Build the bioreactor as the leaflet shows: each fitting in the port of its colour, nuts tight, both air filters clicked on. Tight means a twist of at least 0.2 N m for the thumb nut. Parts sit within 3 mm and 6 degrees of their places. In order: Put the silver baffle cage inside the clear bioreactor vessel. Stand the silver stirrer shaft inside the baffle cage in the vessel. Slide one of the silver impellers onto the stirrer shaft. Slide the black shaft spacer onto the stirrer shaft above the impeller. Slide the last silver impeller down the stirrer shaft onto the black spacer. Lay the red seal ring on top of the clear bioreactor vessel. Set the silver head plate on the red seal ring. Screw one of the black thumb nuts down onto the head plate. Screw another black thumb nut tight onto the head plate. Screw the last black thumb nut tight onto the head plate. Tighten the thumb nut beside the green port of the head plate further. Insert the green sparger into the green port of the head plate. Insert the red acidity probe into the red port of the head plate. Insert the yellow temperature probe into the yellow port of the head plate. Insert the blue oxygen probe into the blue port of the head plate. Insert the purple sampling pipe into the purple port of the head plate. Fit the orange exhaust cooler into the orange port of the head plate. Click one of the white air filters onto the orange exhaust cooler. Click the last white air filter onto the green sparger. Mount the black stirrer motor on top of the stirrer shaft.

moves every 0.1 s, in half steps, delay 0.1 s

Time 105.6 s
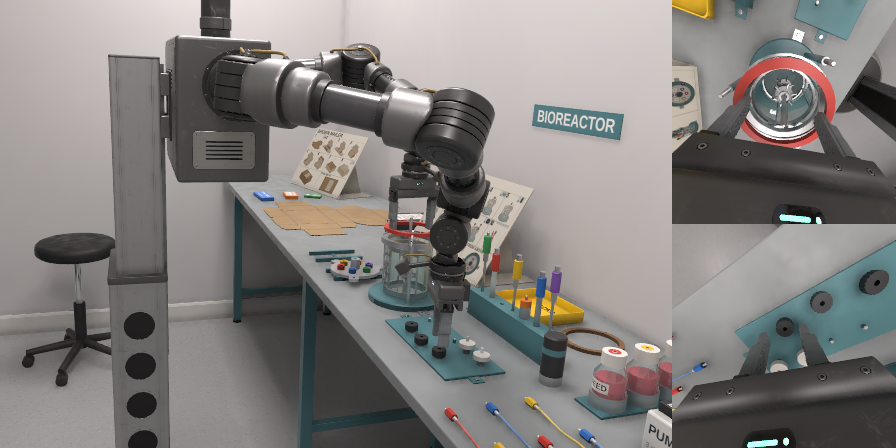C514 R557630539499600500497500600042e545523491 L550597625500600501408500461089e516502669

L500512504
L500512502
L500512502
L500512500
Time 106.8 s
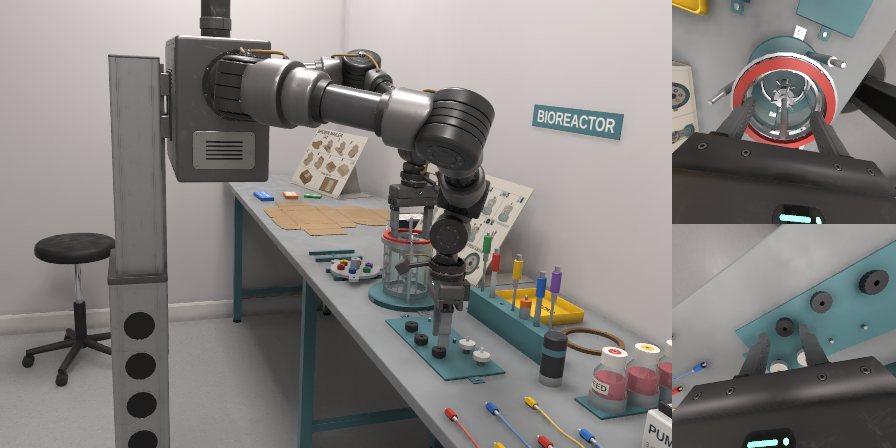C514 R557630539499600500497500600042e545523491 L550602625500600501408501461077e516506668

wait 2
L498478502e498478504
L493460507500498500494e494464513
L476458532498494500500e489464545
L455476559498488500485
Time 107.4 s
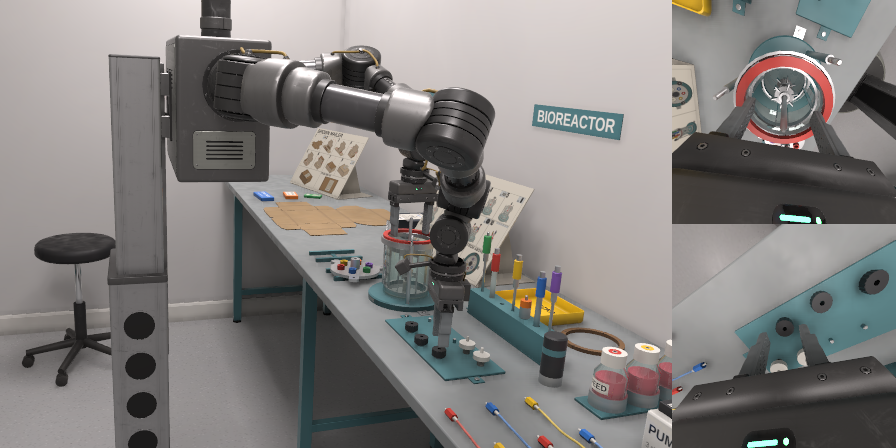C514 R557630539499600500497500600042e545523491 L549598626500600501408501461077e516502669

L436496588498482500500
L424514604500480500491
L420532610500480502500e459516618
L420548608500478502494e453526614
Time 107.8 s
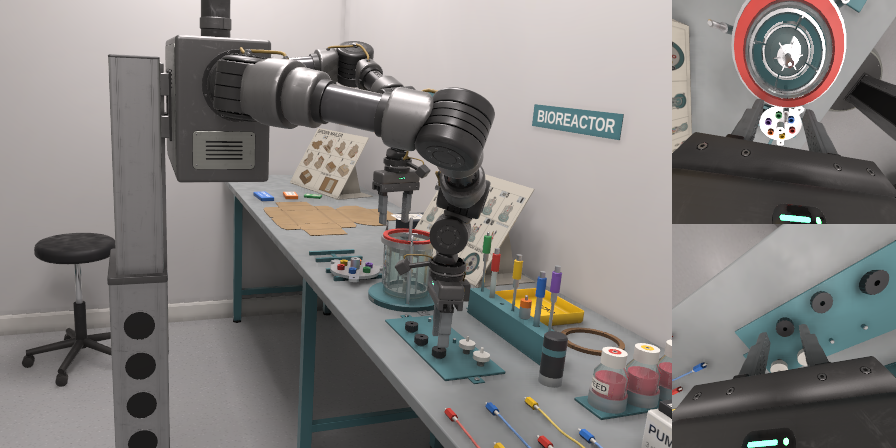C514 R557630539499600500497500600042e545523491 L539596640501600501413501451053e511500688

L427566597498480502500e453544601
L436580586500482500497e457560584
L451586565500488500500e467564559
L467582545500492500500e478558534
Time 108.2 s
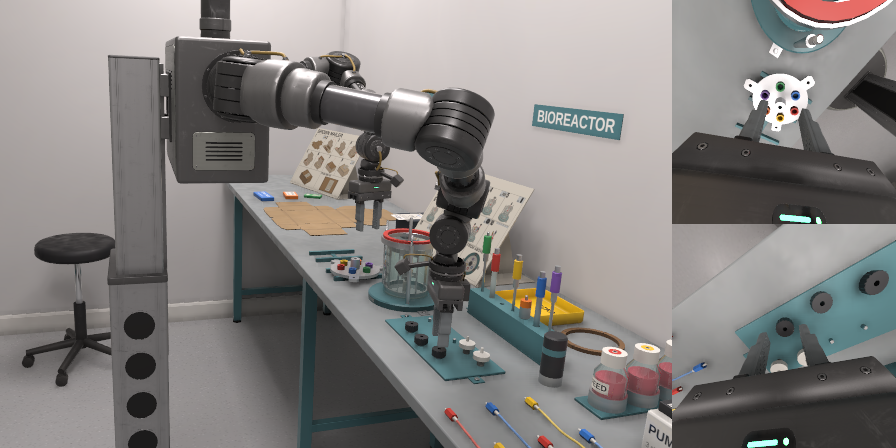C514 R557630539500600500497500600042e545524491 L524608660500600500420500440044e502508708

L483566522
L491548509500498500500
L498530502
L498520502
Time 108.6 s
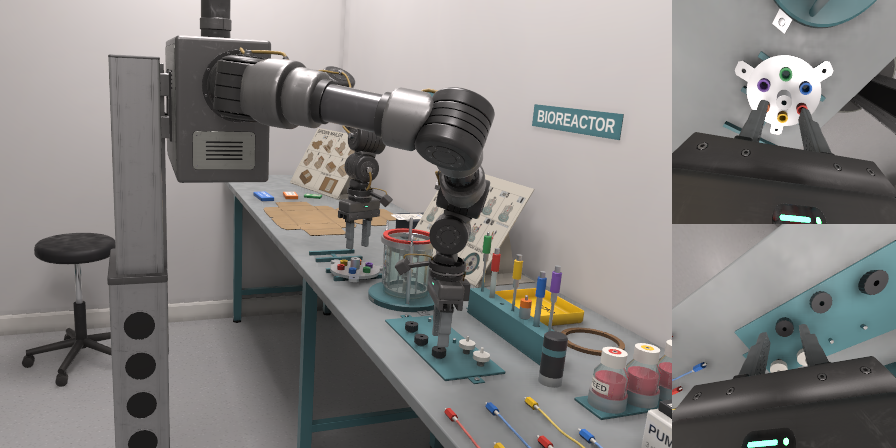C514 R557630539499600500497500600042e545523491 L520622666500600500422500437044e499518712

L500510502
L500504500
hold
hold
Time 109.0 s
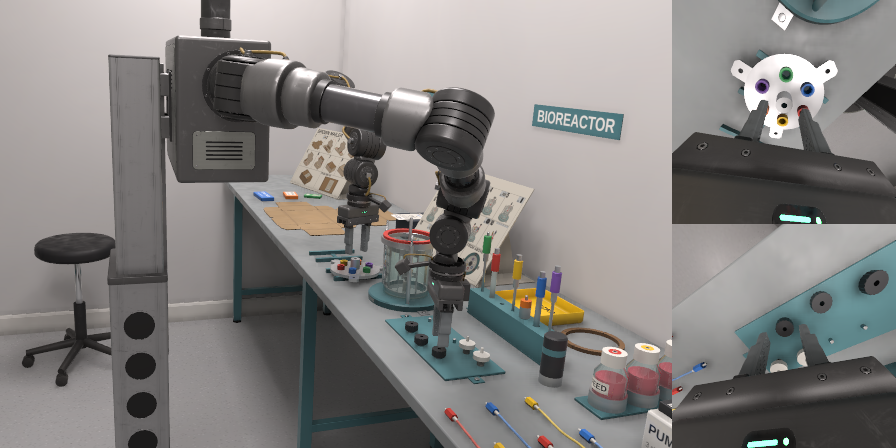C514 R557630539499600500497500600042e545523491 L520624666500600500422500437044e499520712

hold
hold
L498520500
L498538500
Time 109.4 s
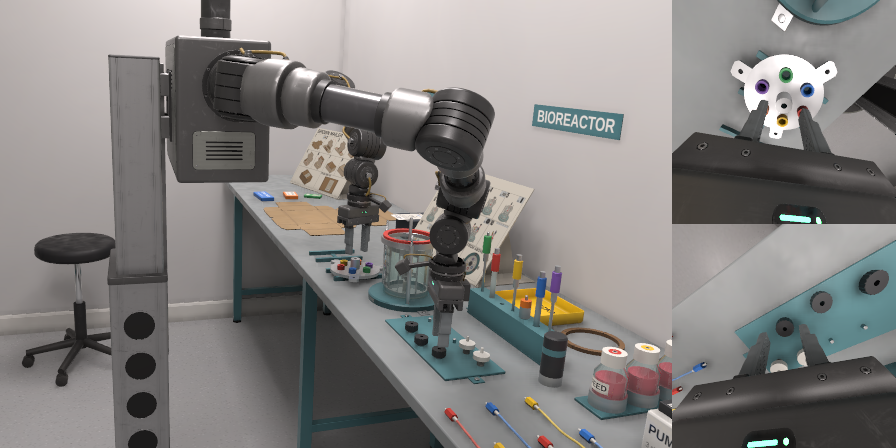C514 R557630539499600500497500600042e545523491 L520625666500600500422500437044e499520712

L496544500
L500534500
L500520500
hold
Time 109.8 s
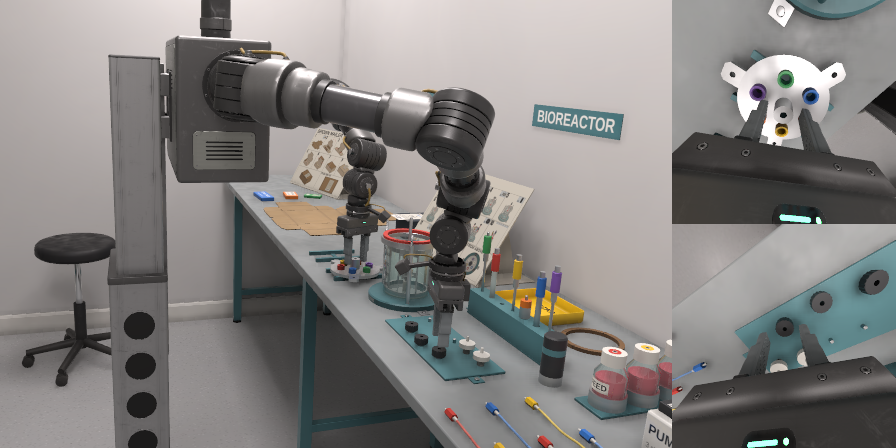C514 R557630539499600500497500600042e545523491 L519632666500600500423500437044e499526711

hold
L500498500500498500468
hold
hold
hold
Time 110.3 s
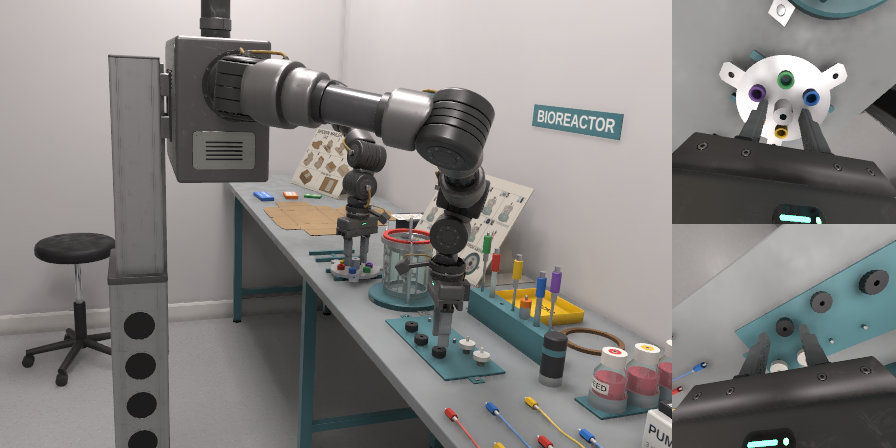C514 R557630539499600500497500600042e545523491 L519633666500600500423500436042e499526711

hold
hold
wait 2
L498474500
L498446500e501456506
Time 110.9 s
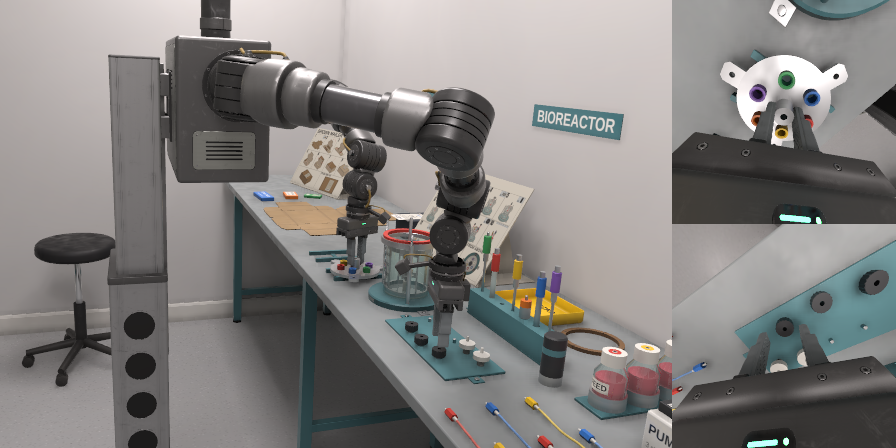C514 R557630539499600500497500600042e545523491 L519633666500600500423500436024e499526711

L502408498e501430508
Re500500500 L500382498e497414512
L500370498e491404513
L500370500e487400511
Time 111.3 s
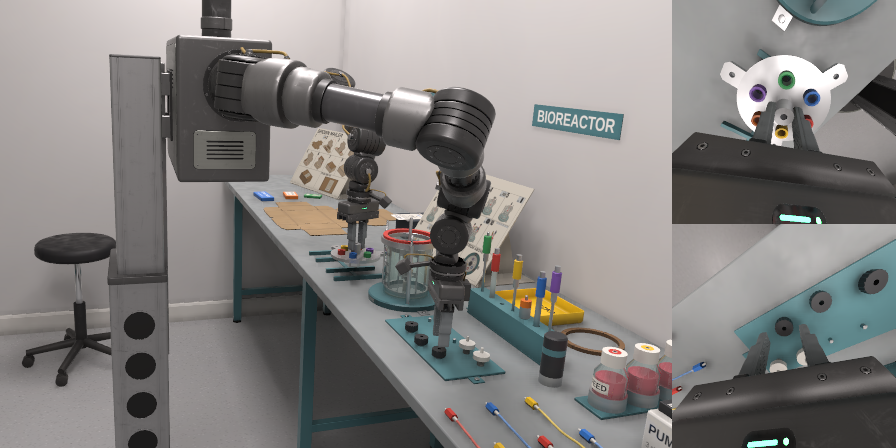C514 R557630539499600500497500600042e545523491 L519619666500600500423500436024e499516713

L500376500
L502382496
L514398481
L528414461
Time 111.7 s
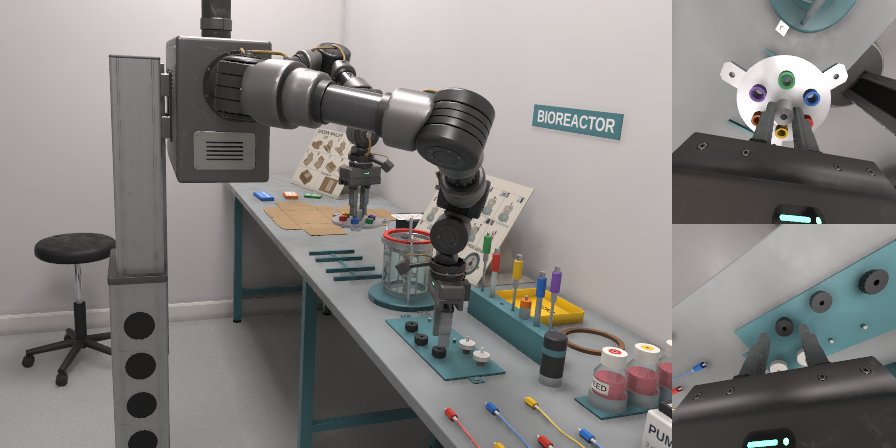C514 R557630539499600500497500600042e545523491 L519596666500600500423500436024e496498715

L547432437
L559446420e541464422
L568458409e549476405
L569468407e545480402
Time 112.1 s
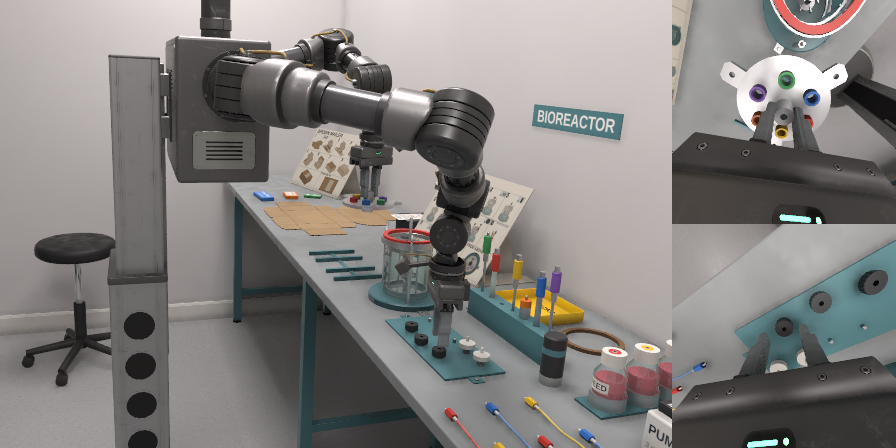C514 R557630539499600500497500600042e545523491 L527583656500600500423500436024e501490705

L569474405e543492398
L566480409e537494397
L562486416e531498403
L552494429e524502414
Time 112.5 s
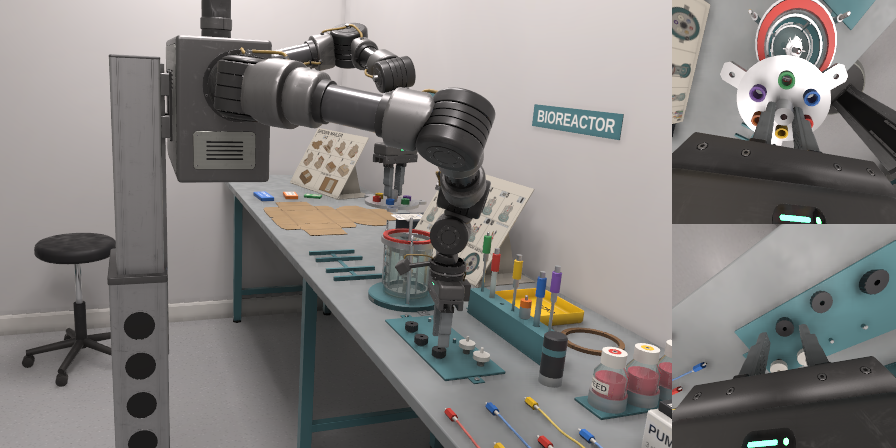C514 R557630539499600500497500600042e545523491 L541578638499600500423499436024e509488685

L538498448e517508435
L524502466e511508455
L512504481e507508473
L505504490e504506484
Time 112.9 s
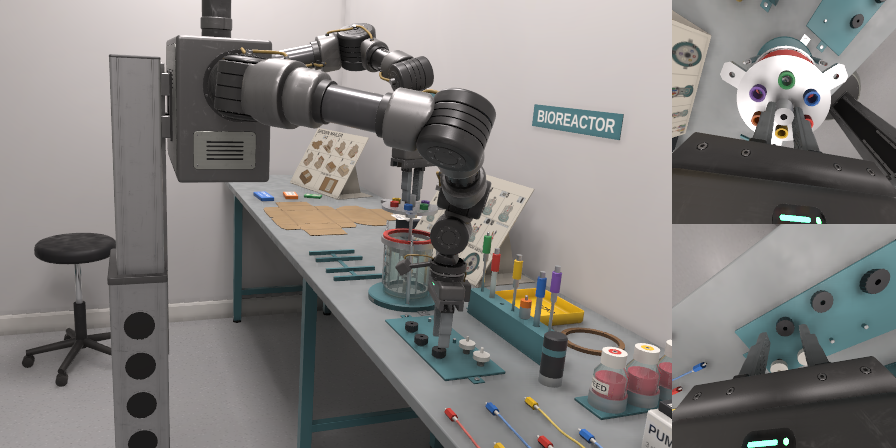C514 R557630538499600500497500600042e545523491 L549579626500600500423500436024e513489672

Le501502492
hold
hold
hold
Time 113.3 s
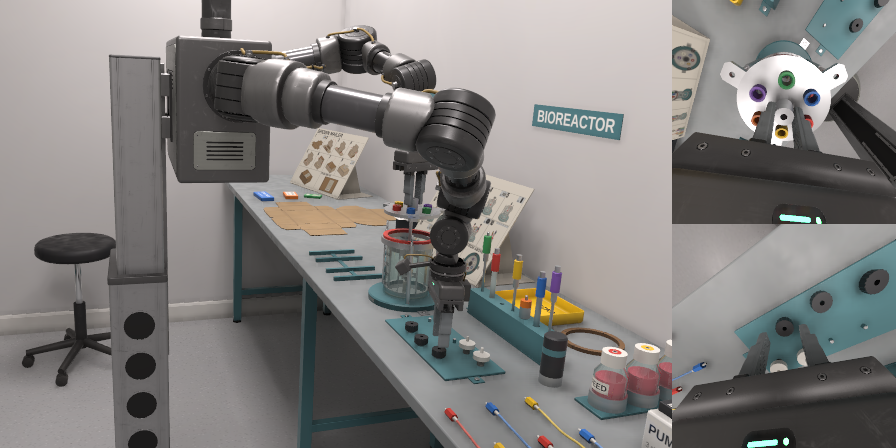C514 R557630539499600500497500600042e545523491 L550581625500600500423500436024e514491670

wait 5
L498494500
L498500502
L496504502
L496506502
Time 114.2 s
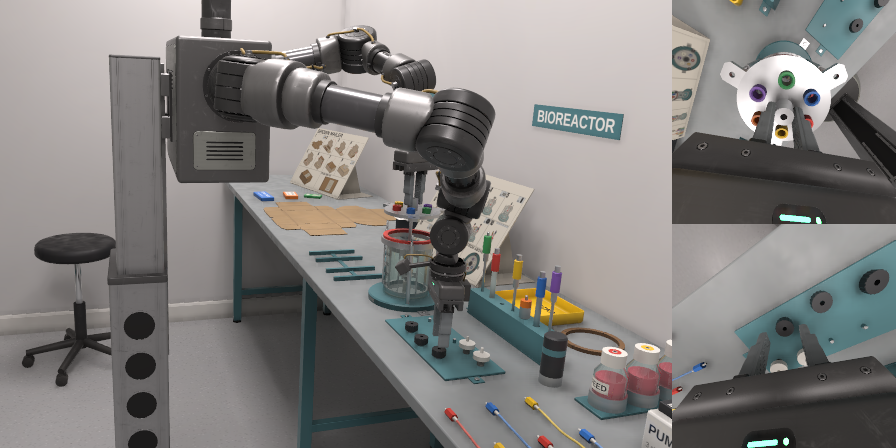C514 R557630539499600500497500600042e545523491 L550581625500600500423500436024e514491670

L498506500
L498506500
L498506500
L498504500
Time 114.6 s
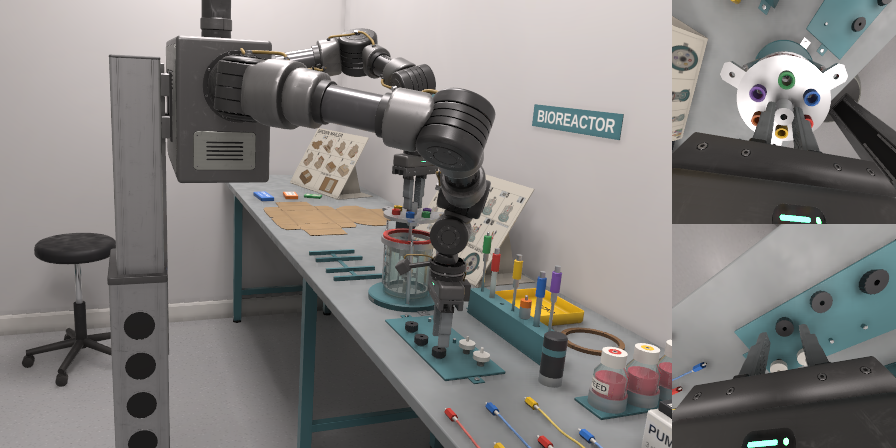C514 R557630539499600500497500600042e545523491 L550584625500600500423500436024e514493670

L498504500
L498504500
L498506500
L498506500
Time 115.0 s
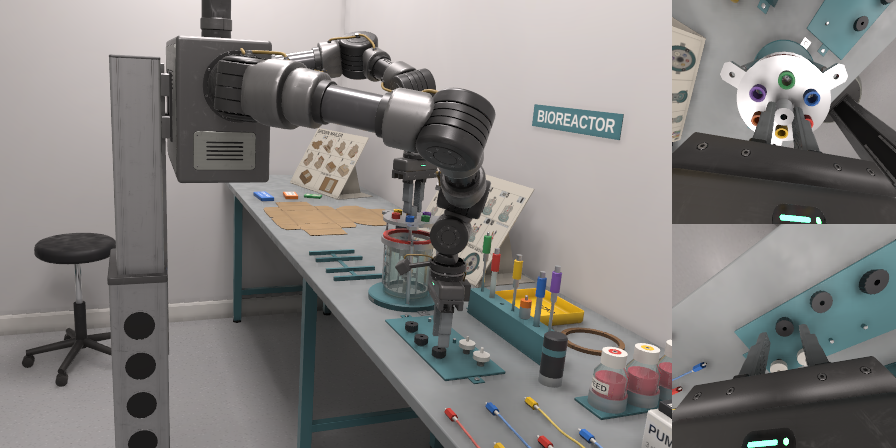C514 R557630539499600500497500600042e545523491 L550586625500600500423500436024e514494670

L498506500
L498506500
L498506500
L498504500
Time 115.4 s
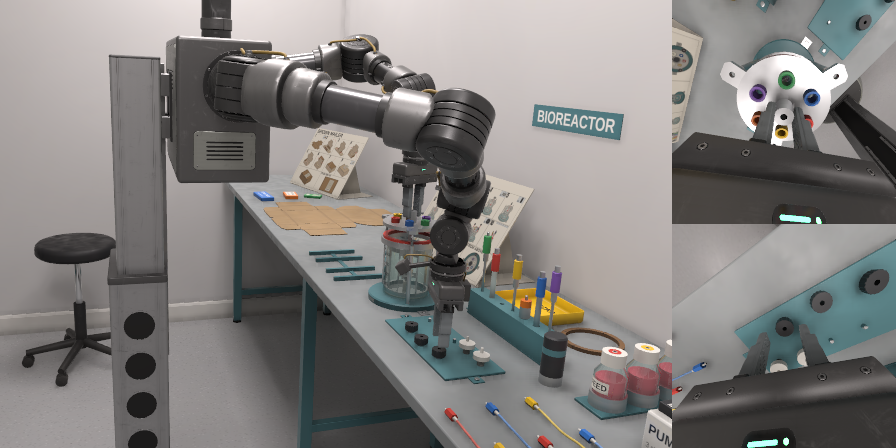C514 R557630539499600500497500600042e545523491 L550589625500600500423500436024e515496670

L498504500
L498504500
L498506500
L498506500e500500496
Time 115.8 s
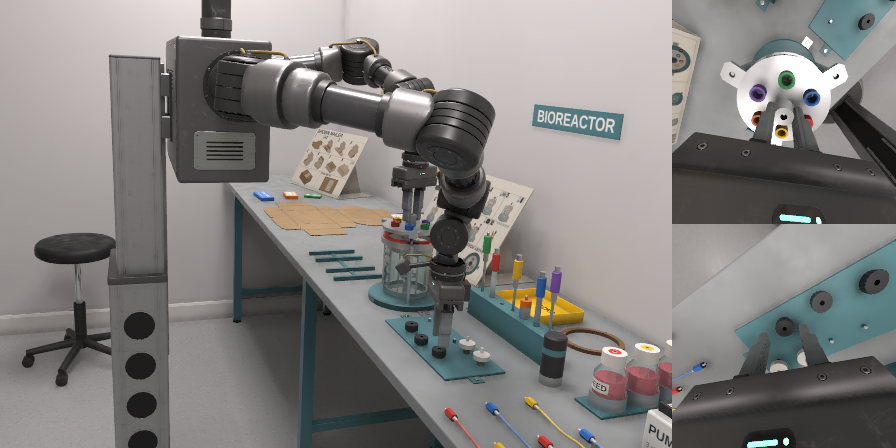C514 R557630539499600500497500600042e545523491 L550591625500600500423500436024e515498670

L498506500e500500496
L498504500e503506494
L498504500e502508496
L498502500e500500498
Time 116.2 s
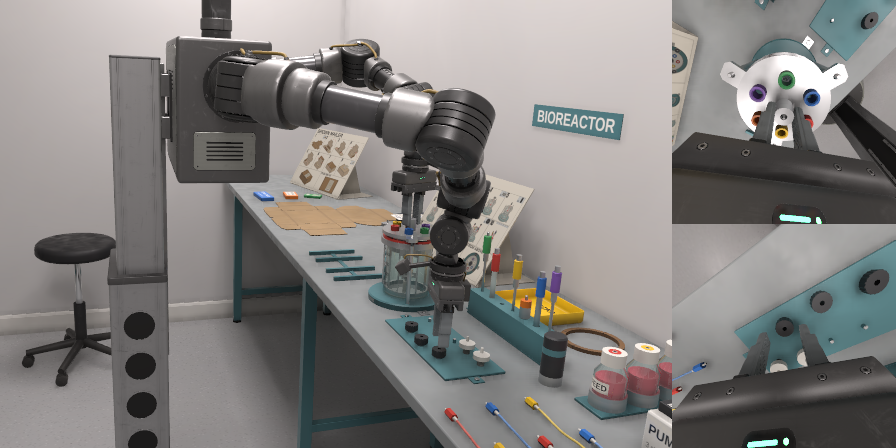C514 R557630539499600500497500600042e545523491 L550593625500600500423500436024e515499670

hold
hold
hold
L498498500500500500514
hold
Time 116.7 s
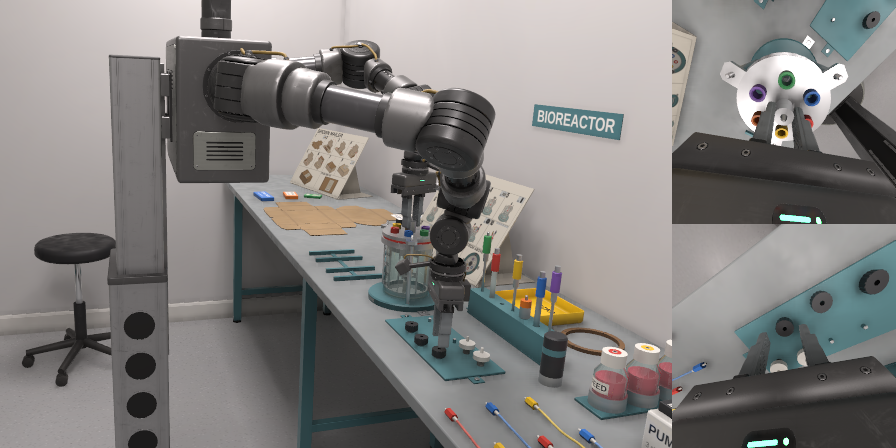C514 R557630539499600500497500600042e545524491 L550595625500600500423500436024e515500669

hold
hold
hold
L500502500
hold
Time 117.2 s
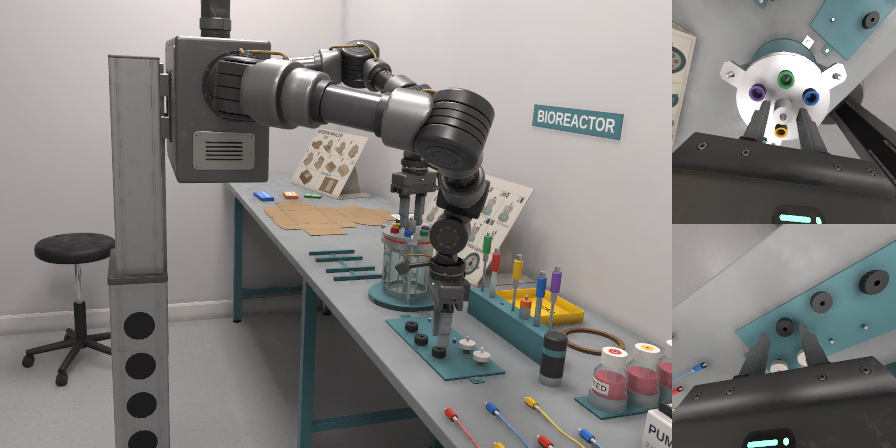C514 R557630539500600500497500600042e545524491 L550594625500600500423500436038e515500669

hold
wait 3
L502500500
hold
hold
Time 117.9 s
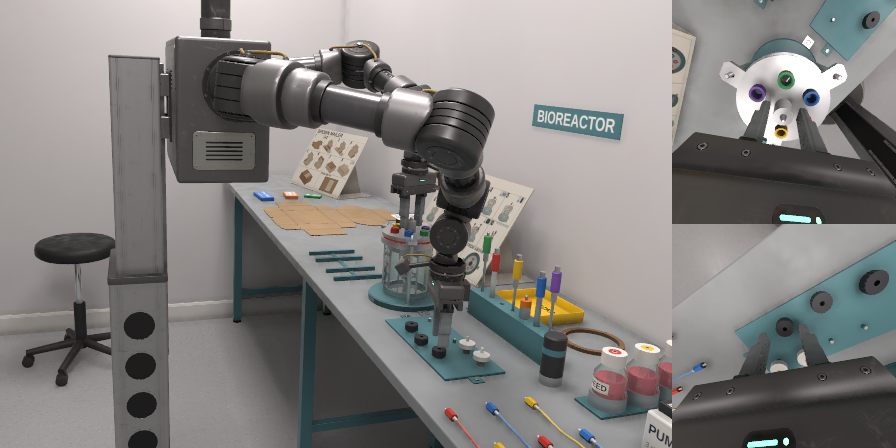C514 R557630539499600500497500600042e545524491 L550595625500600500423500436038e515500669

hold
R500514500 L498476500
R500528500 L498454504
R500532500 L490442521
R500524502500500498472 L475446544500500500505
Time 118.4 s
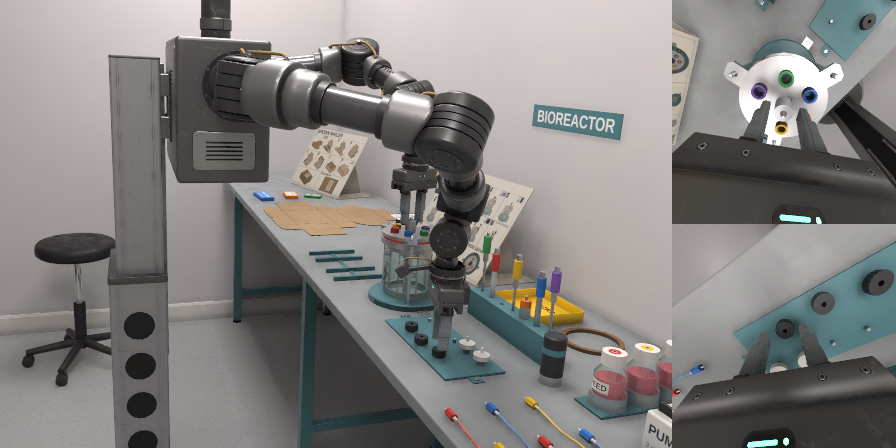C514 R557633538499600500496500600042e545525492 L550590625500600500423500436038e515497670

R500514502 L460448572
R500504502 L447454597500500500508e461454602
L440458610
L437462612500500502504
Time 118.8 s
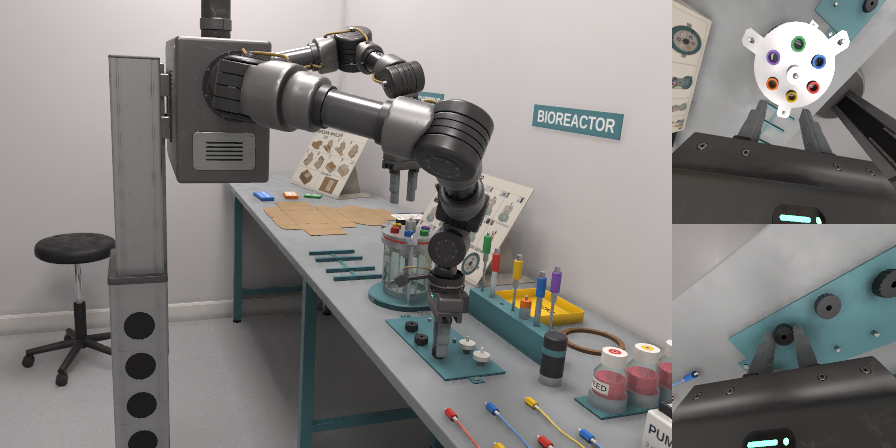C514 R557636539500600500496500600026e545528493 L543580637501600500423500436046e510489684

L437466612
L437468612500500502503
L437470612e423474598
L437472614502500500504e414458585
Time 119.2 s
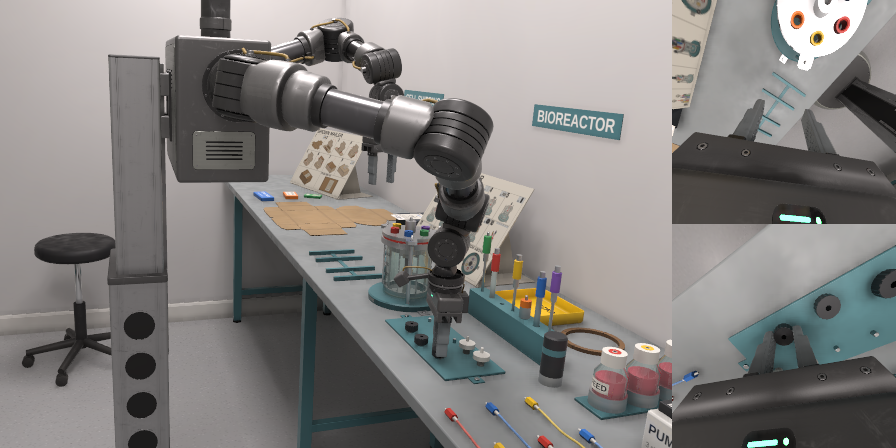C514 R557636539500600500496500600026e545528493 L531573659500600499423500436053e498483706

L437474614e407460580
L435478612e403476578
L442482602500498502500e410492571
L450486589500498502503
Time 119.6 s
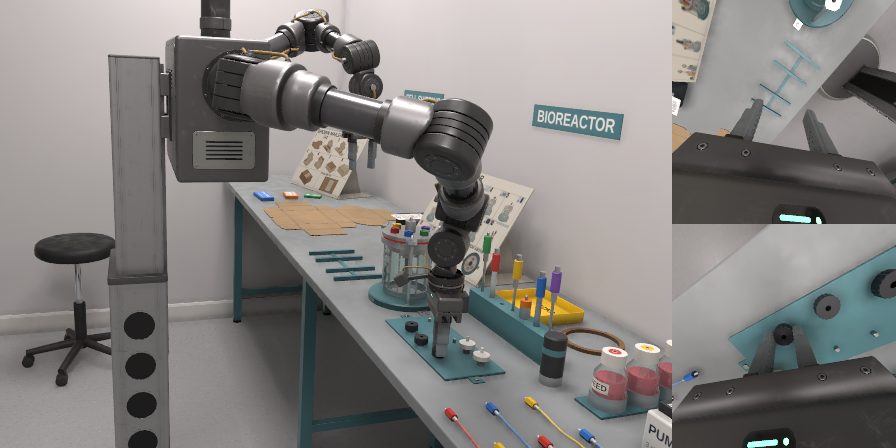C514 R557636539500600500496500600026e545528493 L519568681501600500423501436057e480477723

L465494565
L475500544
L487502523
hold
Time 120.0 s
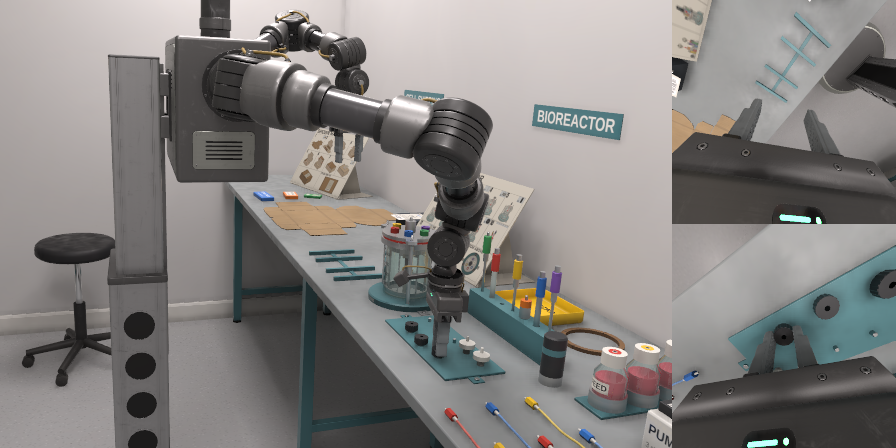C514 R557636539500600500496500600026e545528493 L511567695500600499423500436060e467478733

hold
hold
hold
R498478502500496500500
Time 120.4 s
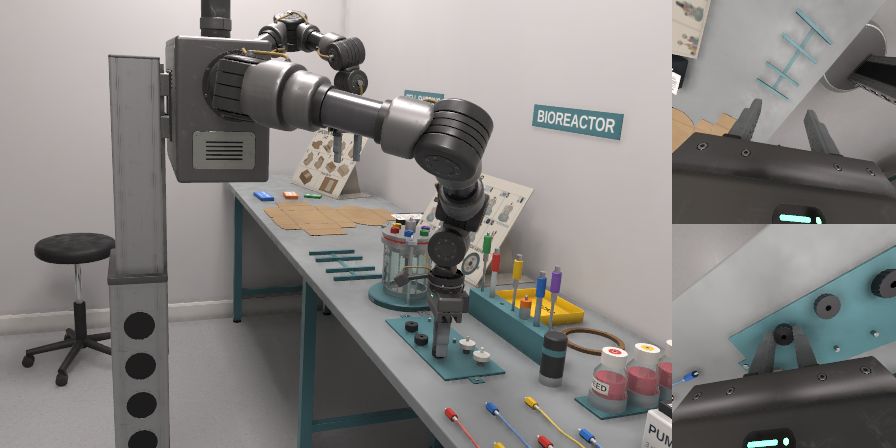C514 R557636539500600500496500600026e545528493 L511567696500600500423500436060e466478733

R497456510500488500500
R496436534500456500500
R492432557500422500500
R491428578498396500500e531444566
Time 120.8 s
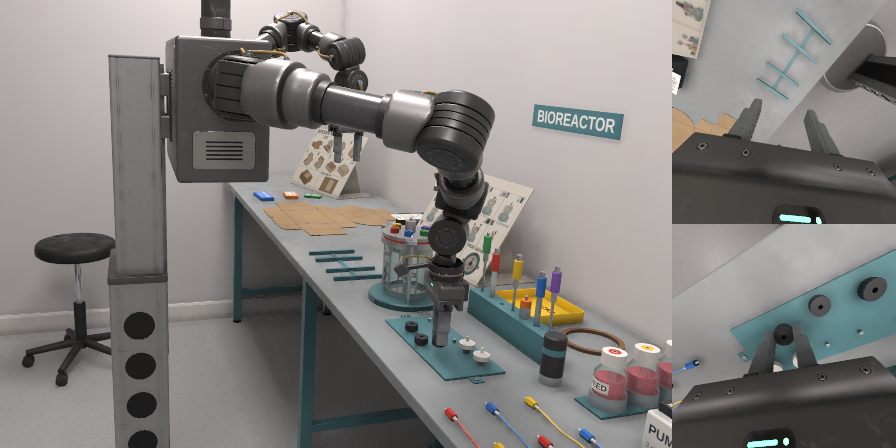C514 R556629541500600501485499599026e546523493 L511567696500600500423500436060e466478733

R489428585498386500500e532440578
R488428589498380502500e527440579
R488432587500382502500e522444579
R488434587500382500500e516444578
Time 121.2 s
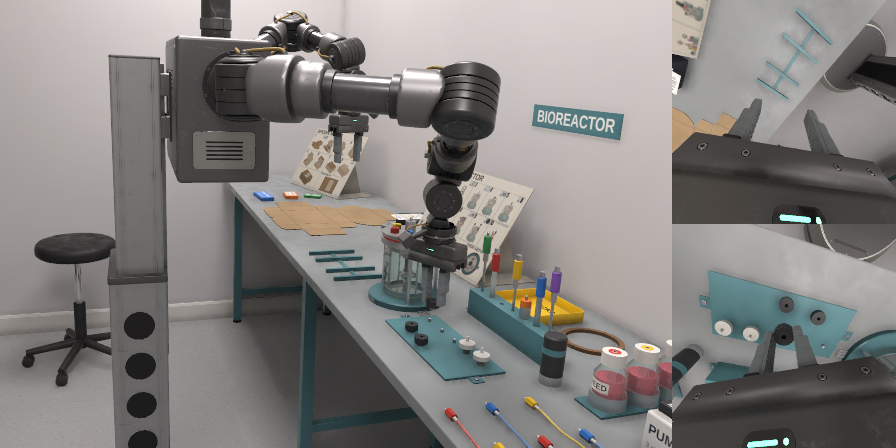C514 R555615557500600500422500563026e552512506 L511567696500600500423500436060e466478733

R488434587502380500500e511440584
R487440585500380500500e505446583
R490438587500382500500e501442583
R488444587500382500500e495448584
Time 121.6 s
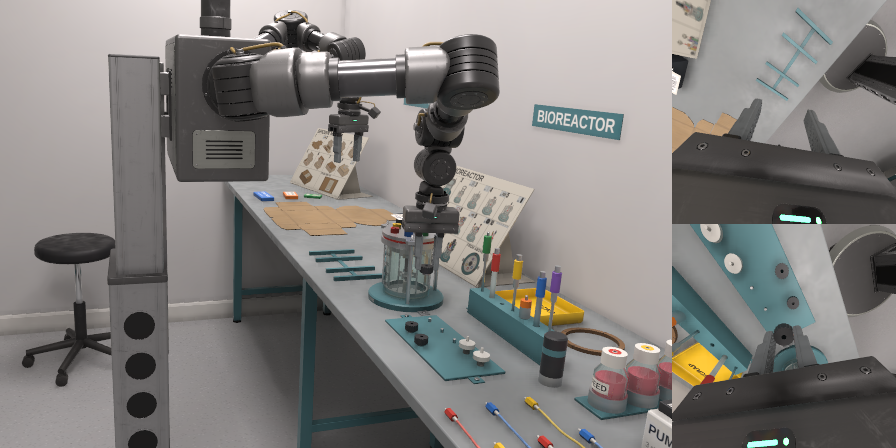C514 R552602574500600500401500487026e554501522 L511567696500600500423500436060e466478733

R488444587500380500500
R489452585500382502500
R489458581500388500500
R490468571500404500500
